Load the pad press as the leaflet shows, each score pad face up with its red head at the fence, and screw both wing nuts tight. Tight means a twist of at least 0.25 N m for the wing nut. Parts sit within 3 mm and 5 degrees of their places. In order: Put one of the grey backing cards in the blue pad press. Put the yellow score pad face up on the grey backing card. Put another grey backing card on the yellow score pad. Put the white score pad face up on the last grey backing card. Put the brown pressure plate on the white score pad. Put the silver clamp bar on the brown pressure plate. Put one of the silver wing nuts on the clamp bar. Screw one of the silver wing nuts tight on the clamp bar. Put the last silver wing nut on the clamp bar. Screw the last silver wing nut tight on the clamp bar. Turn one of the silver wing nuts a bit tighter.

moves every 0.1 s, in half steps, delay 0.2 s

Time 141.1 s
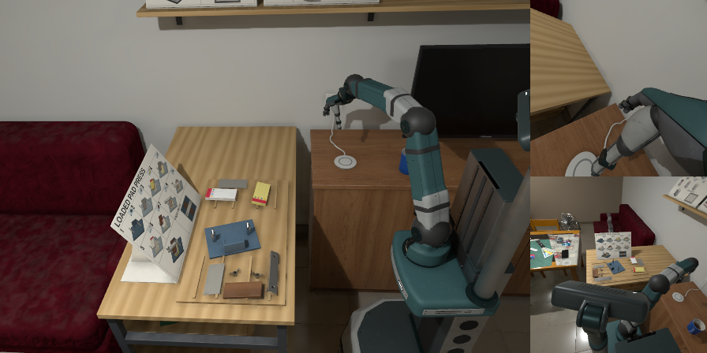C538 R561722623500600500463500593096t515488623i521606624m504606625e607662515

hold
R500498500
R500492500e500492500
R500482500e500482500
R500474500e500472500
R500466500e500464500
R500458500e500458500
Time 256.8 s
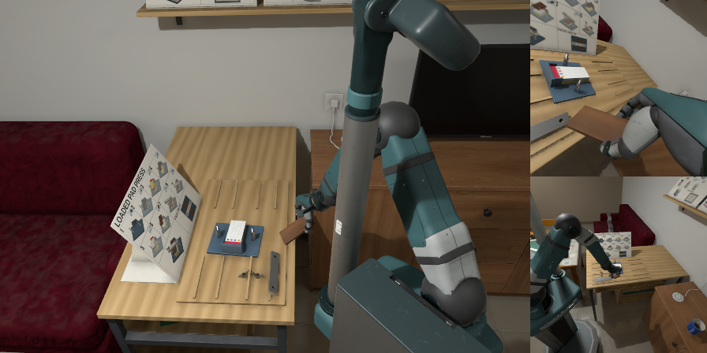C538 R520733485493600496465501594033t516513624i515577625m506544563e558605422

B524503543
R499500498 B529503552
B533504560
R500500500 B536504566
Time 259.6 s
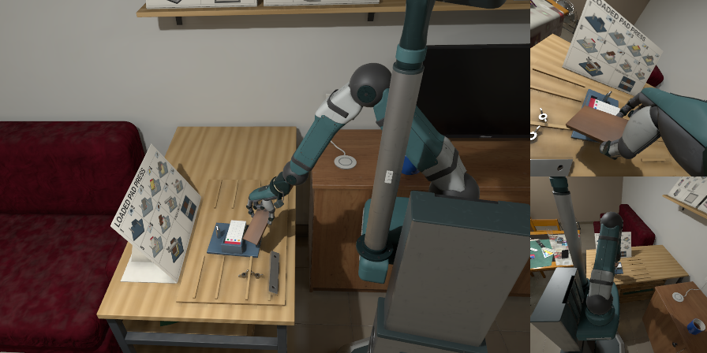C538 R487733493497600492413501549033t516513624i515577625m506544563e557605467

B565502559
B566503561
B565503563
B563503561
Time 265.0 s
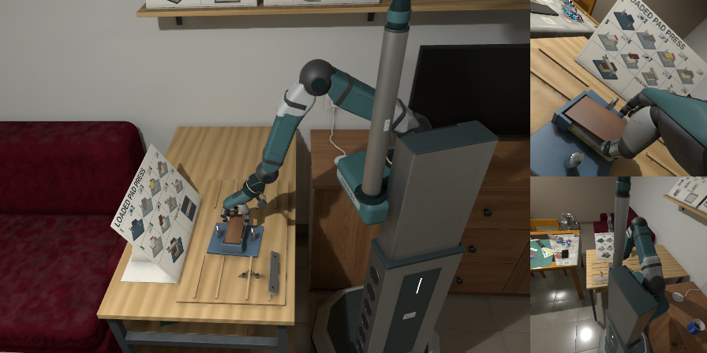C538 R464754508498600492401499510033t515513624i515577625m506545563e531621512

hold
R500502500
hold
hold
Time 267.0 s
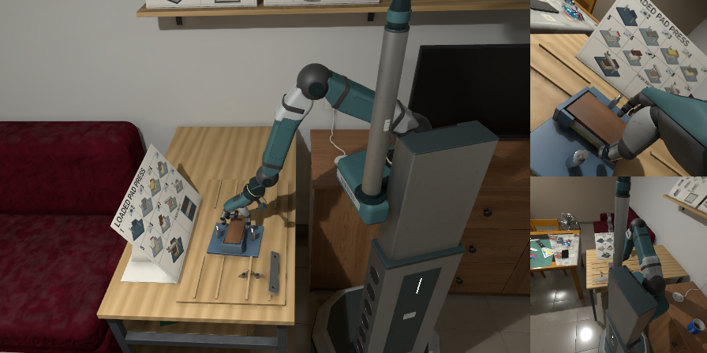C538 R464757508498600492401499510043t515507624i515585625m506544569e529624512

R502484506502500499500t500502500i500497500m500500503
R502472511t501508500i501491500m500500499
R511462506501500502500t500504500i500495500m500500501
R523456493500498503500t500504500i500496500
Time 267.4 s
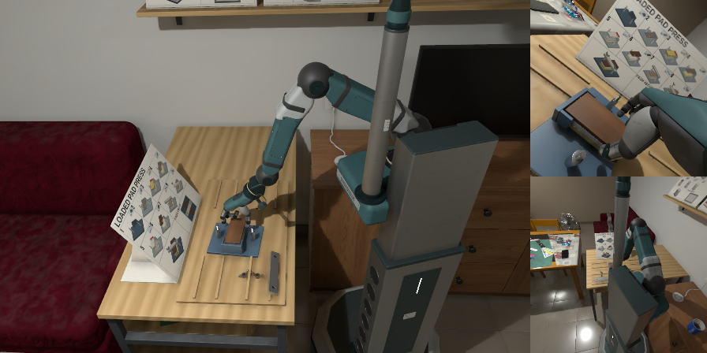C538 R464755508498600493400499510040t515509624i515584625m506543573e530623513

R535456470497498505500t500503500
R545464442491498508500t500504500i500494500m500500499
R553478424487500509500t500502500i500499500m499500500
R557490416482502510500t500506499i501494499m500500499
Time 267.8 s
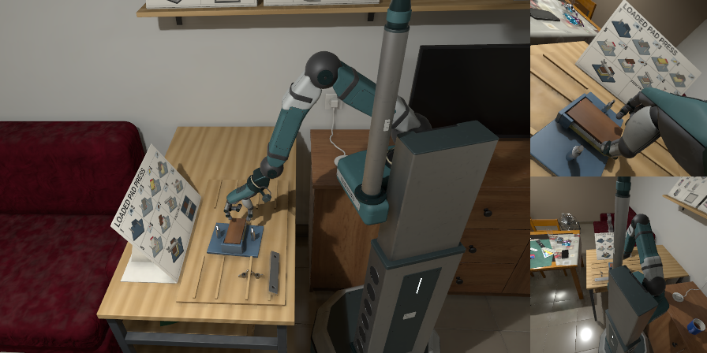C538 R470745505495600491401496509031t515515624i515578625m506543574e537613510

R558496412478502511500t500500499i500502500m500500501
R560502411477502510500t500499500
R558510412477498510500
R557522416478496508500
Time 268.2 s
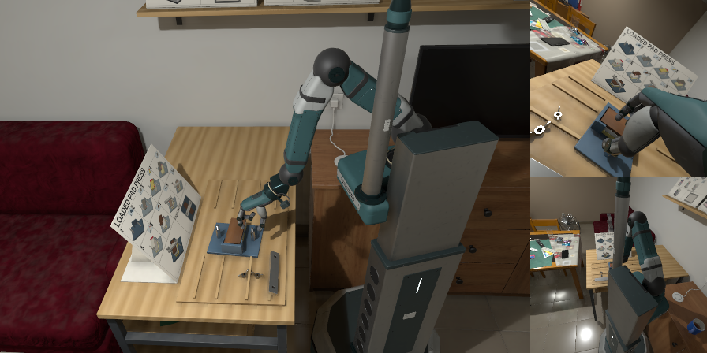C538 R482743487487597478401489511025t515518624i515575625m506543574e540611501

R549538425481494506500i500501500
R541552435486492502500
R533552447490492501500
R524538463
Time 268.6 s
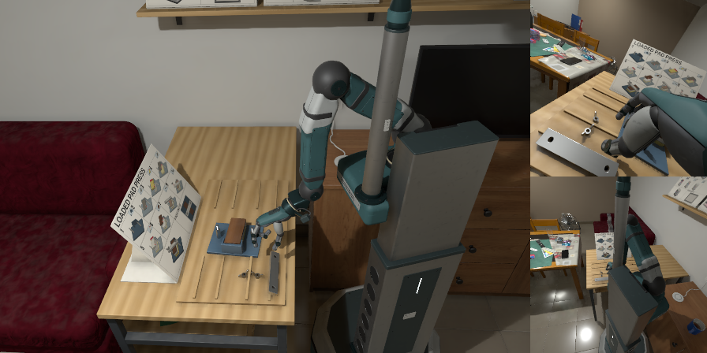C538 R492747472483592465402486510029t515516624i515577625m506543574e537616493

R514522480496496501500
hold
hold
hold
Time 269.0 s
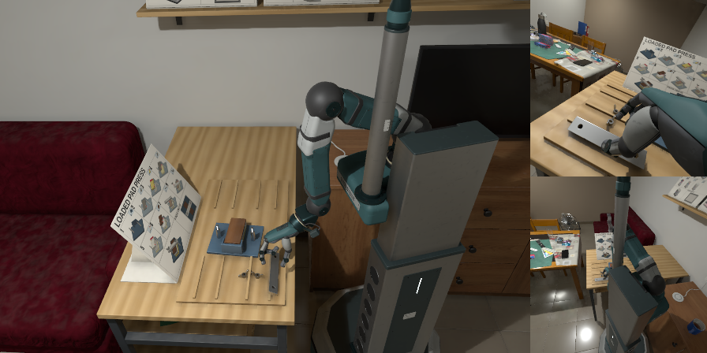C538 R497756464484590460401486507029t515516624i515577625m506543574e533626486

R502510499500498506500
R503520500498498510500
R501530502496498514500
R501534502498498515500
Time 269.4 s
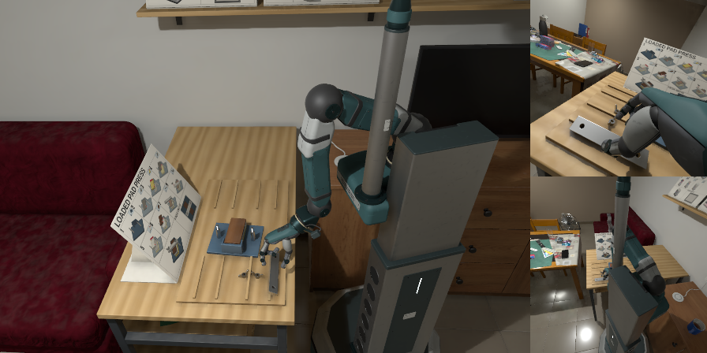C538 R497756463483590460402484507029t515516624i515577625m506543574e533627485

R501530502499498511500
R503522500
R500514500
R500510500
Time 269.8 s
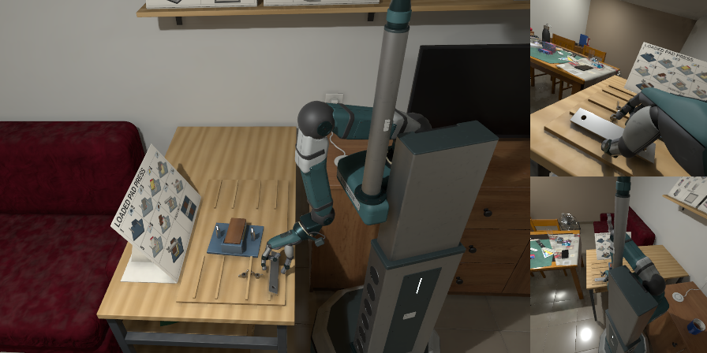C538 R497763463475587458403475505029t515516624i515577625m506543574e528638483

hold
Rt499511500i500488500
hold
Rt499511500i500488500
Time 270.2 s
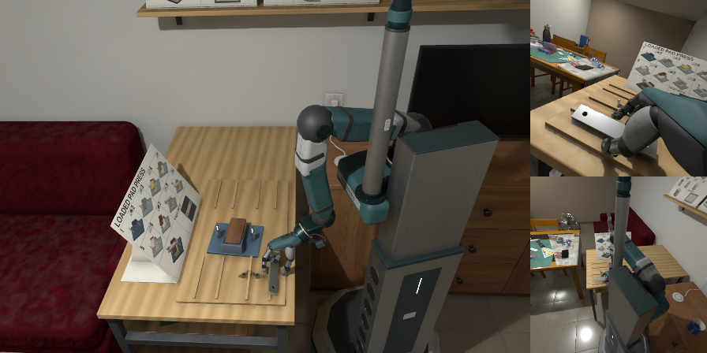C538 R497764463475587458403475505027t516518624i515577625m506543574e527640483

Rt499509500i500496500
Rt499501500i501496499m500500499
Rt499505498i501492497m500500497
Rt499509497i502487496
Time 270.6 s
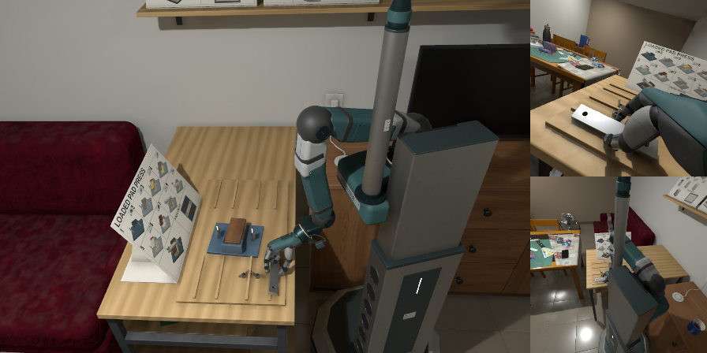C538 R497765463475587458403475505014t517526625i515568626m506543574e527640483

Ri501489497m500500497
R501500502t499511497i501489497m500500497
R500496503m500500497
R498484501t499509498i501490498m500500497
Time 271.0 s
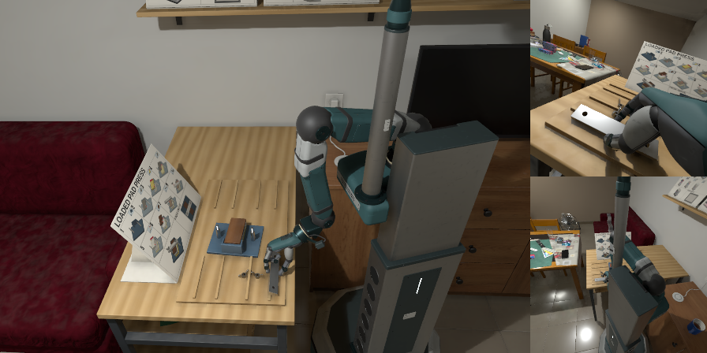C538 R497765463475587458403474505014t517526624i515566625m506543571e527640483

R500468500498500501500t500505499i501494499m500500497
R502462499t501504499i501495499m500500497
R500464500t501505499
R500476500t501507499i501493499m500501498
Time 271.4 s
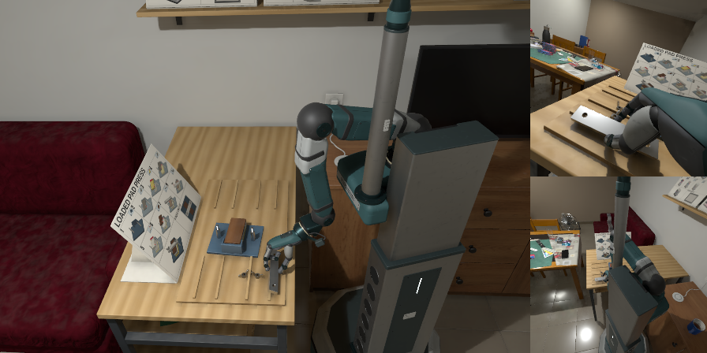C538 R497761463474587457404474506015t515525624i515567625m506544567e529635484

Rt500505499i501495499m500501498
Rt500505499i501494499m500501498
R500500500t499500501i500500501m500499510
Rt499499502i499501502
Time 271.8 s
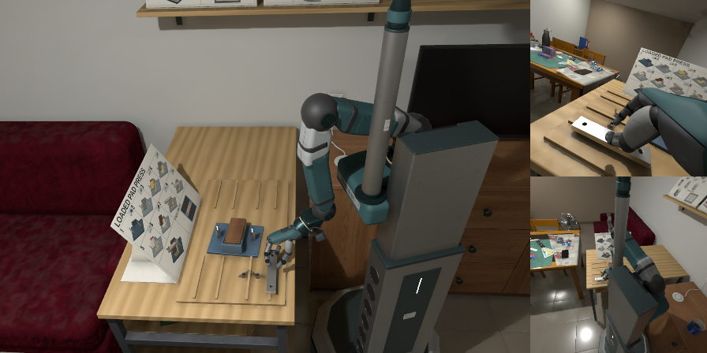C538 R497756463474587457404474506005t516532623i516559624m507544564e530632484

Rt499500502i499501502
Rt500503501
Rt500501500i500498500
R500500500502500493500i500500499
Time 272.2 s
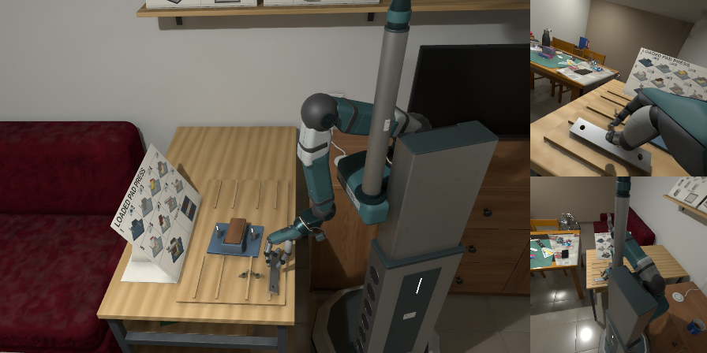C538 R497756463474587457404474506004t515532625i516560626m507543574e530632484

R500502500504500486500i500501500
R498504501507500481500t500491500i500510500
R497504500509500476500t500497500i500505500
R496506501510500475500t500488500i500513500
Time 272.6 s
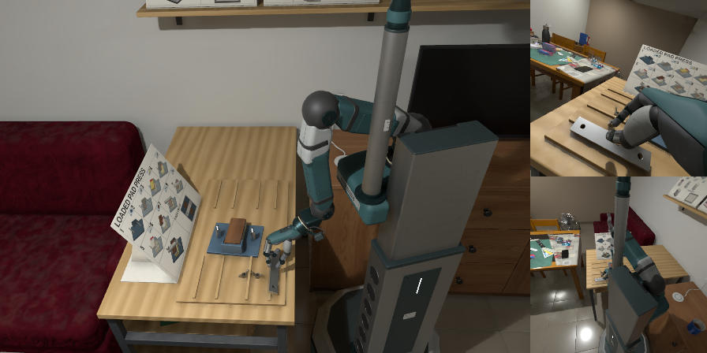C538 R497757463478589459402479506003t515533624i516559625m507543575e531630485

R496506501509500476500i499510500
R498514501505502482500
R498524501502500490500
R503524500502500496500
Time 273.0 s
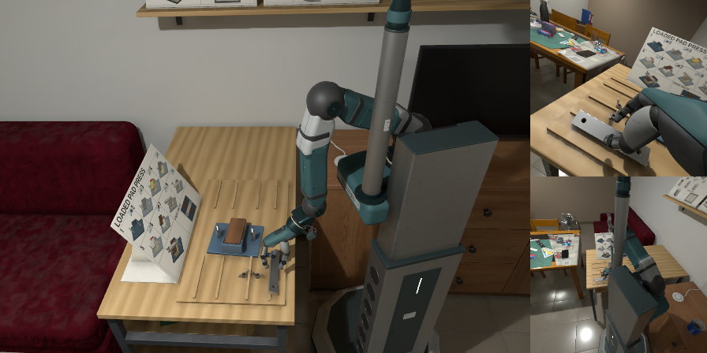C538 R497759463494593465400496505019t515523625i516571626m507543575e534624486

R507518502
R511512501
R516508500498500501500
R517504498
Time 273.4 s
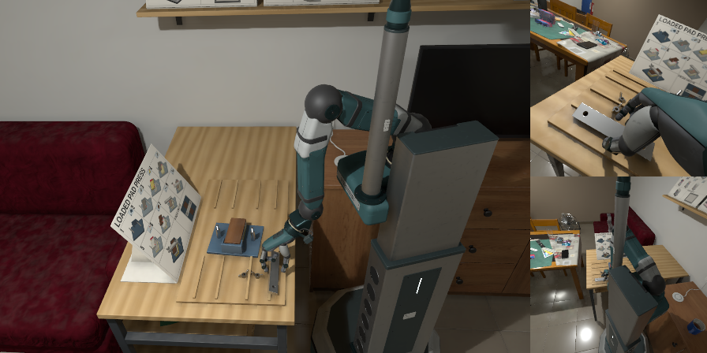C538 R498763464498594466400500505024t515520624i515574626m507543575e533627485

R518502500497500500500
R518504500
R518506500i500497500
R518508500i501494499
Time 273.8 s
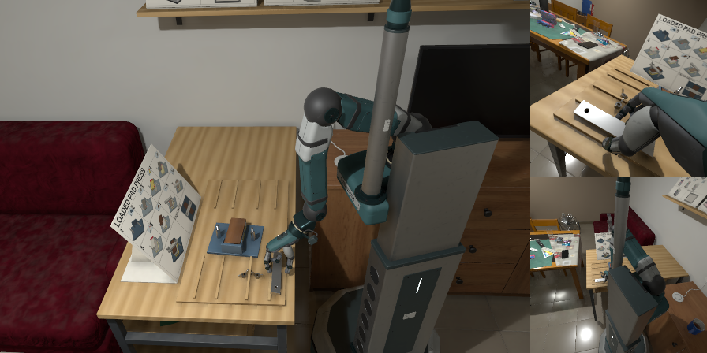C538 R501764463498594465400500505025t515520624i515577626m507543575e532628484

R520512499499500498500i501491499
R517512498i501487499
R513510499i501483499
Ri501480499
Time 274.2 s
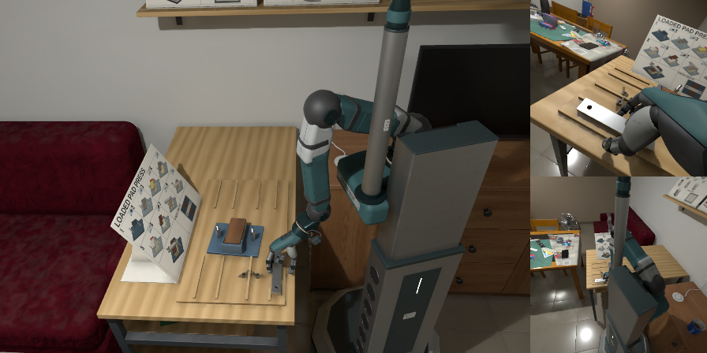C538 R503765463497593464400499505030t515519624i515585626m507543575e532629483

Ri501478498
Ri501476498
Ri501475497
Ri501473496
Ri501472495
Ri502471495
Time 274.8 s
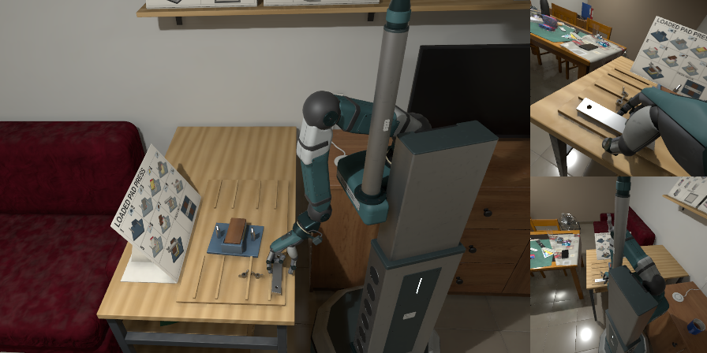C538 R503765464496593463400498506029t515519624i515584626m507543575e532630483

Ri502469494
Ri503468494
Ri503467493
Ri504466492
Ri504465492
Ri504465491
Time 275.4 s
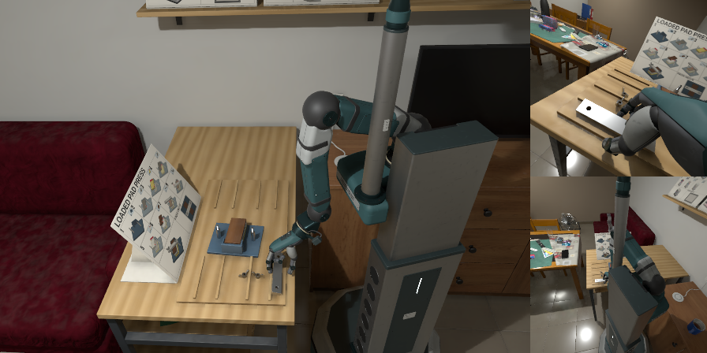C538 R503765463496593463400497505028t515519624i514581626m507543575e532630483

Ri504467491
hold
hold
R513508497
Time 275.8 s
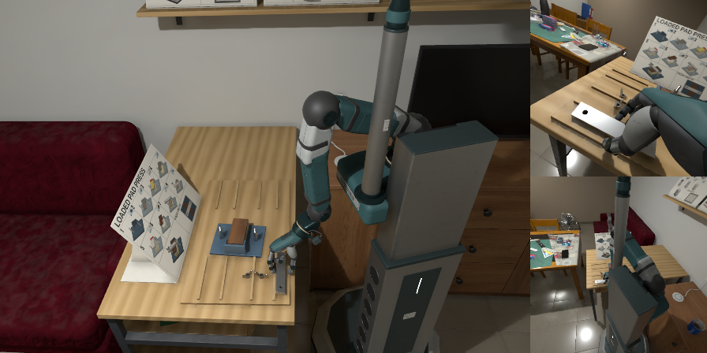C538 R503765464496593463400498506023t515519624i515572625m507543575e532630484

R510508496502500496500
R507506496502500499500i503475492
R506506498500498503500
R509506498498498510500i503479493
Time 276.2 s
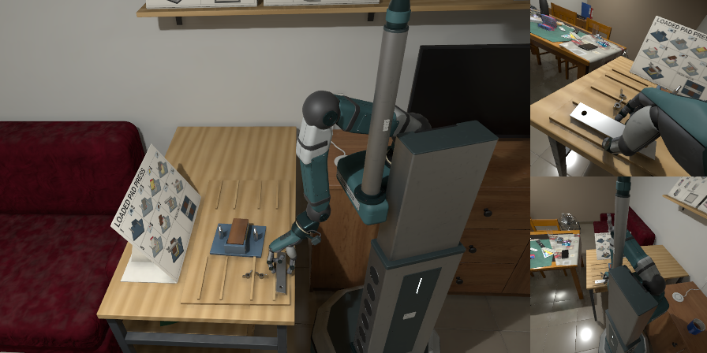C538 R502765464496593463400498506022t515519624i515570625m507543575e532630484

R510506499495498515500i503481494
R510506499495500515500i503483494
R509506498495500512500i502485495
Ri502486495
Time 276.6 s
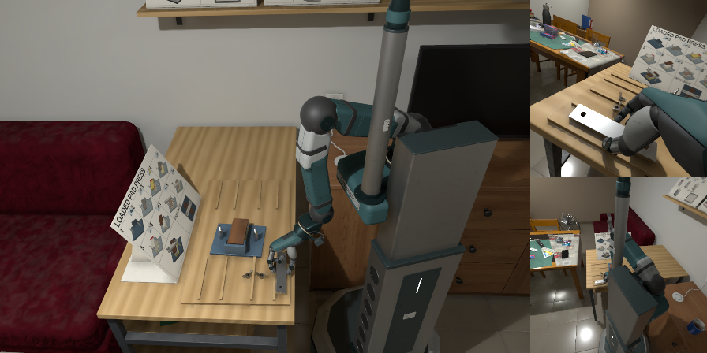C538 R502765464486591461401487505020t515519624i515567624m507543575e530635483

Ri501496498
Rt499499500i500499500
Ri500501501
Ri500503501
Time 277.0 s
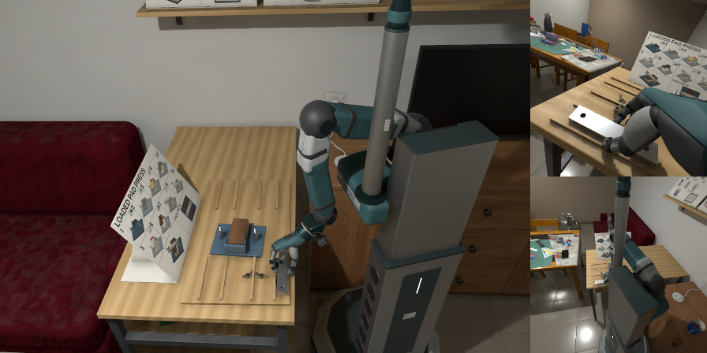C538 R503765463484590459401485505017t516520624i516561622m507543575e529636482

R500508500t499498501i500504501
Ri500506501
Rt499501501i499502501
R497506500t499511500i499493501
